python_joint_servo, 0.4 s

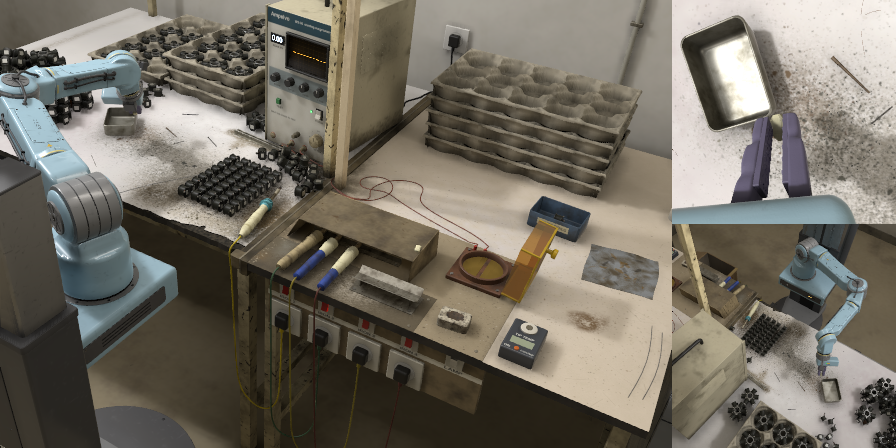R joints -72 81 -81 81 84 68 114, 638 416 89, 47 28 -84, 52 -86 0, 10. Torso joints 478. Camera -741 -957 1023, 73 38 -57, 50 -87 6
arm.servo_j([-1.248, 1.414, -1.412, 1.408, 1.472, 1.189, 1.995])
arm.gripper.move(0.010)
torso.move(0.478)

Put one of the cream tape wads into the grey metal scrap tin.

arm.servo_j([-1.196, 1.469, -1.397, 1.153, 1.449, 1.157, 2.124])
arm.gripper.move(0.000)
